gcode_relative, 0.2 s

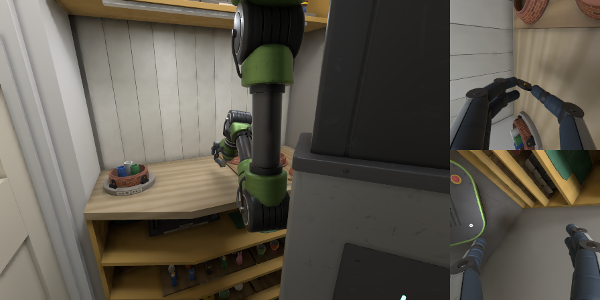R 310 -108 738, 45 9 -89, 89 -4 45, 126, tips 0 -75 146, 12 74 147, -12 74 147. L 378 477 924, 50 69 -52, -40 -36 -85, 18, tips 0 18 145, 12 -20 147, -12 -15 145. Base. Camera -397 110 1239, 87 37 -32, 39 -92 0

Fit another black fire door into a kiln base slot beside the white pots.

T2 G91 G1 X-16.9 Y40.9 Z-0.1 A4.6 B10.9 C-12.7 S3.8
